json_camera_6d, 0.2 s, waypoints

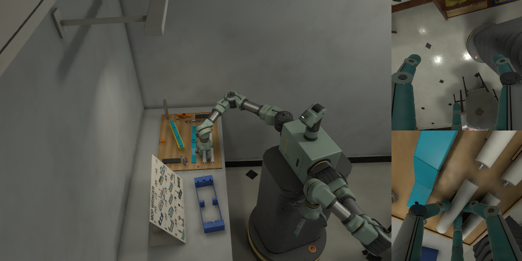R 61 163 2091, 5 71 71, 100 -5 -2, 23, tips 0 -23 146, 14 11 144, -14 11 144. L 480 398 1394, 6 70 71, -31 -66 68, 142, tips 0 82 147, 71 -41 147, -71 -41 147. Base. Camera 1624, -6 -70 -71
{"right": {"position": [0.061, 0.163, 2.091], "rotation": [-0.020, -0.707, 0.707, 0.999, -0.048, -0.020], "gripper": 0.023, "thumb": [0.000, -0.023, 0.146], "index": [0.014, 0.011, 0.144], "middle": [-0.014, 0.011, 0.144]}, "left": {"position": [0.480, 0.398, 1.394], "rotation": [-0.949, 0.260, -0.180, -0.311, -0.662, 0.682], "gripper": 0.142, "thumb": [0.000, 0.082, 0.147], "index": [0.071, -0.041, 0.147], "middle": [-0.071, -0.041, 0.147]}, "base": [0.000, 0.000, 0.000]}

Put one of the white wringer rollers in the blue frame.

{"right": {"position": [0.060, 0.149, 2.076], "rotation": [-0.017, -0.708, 0.706, 0.998, -0.054, -0.031], "gripper": 0.008, "thumb": [0.000, -0.016, 0.143], "index": [0.015, 0.005, 0.143], "middle": [-0.015, 0.005, 0.143]}, "left": {"position": [0.481, 0.399, 1.393], "rotation": [-0.949, 0.259, -0.180, -0.310, -0.662, 0.682], "gripper": 0.142, "thumb": [0.000, 0.082, 0.147], "index": [0.071, -0.041, 0.147], "middle": [-0.071, -0.041, 0.147]}, "base": [0.000, 0.000, 0.000]}
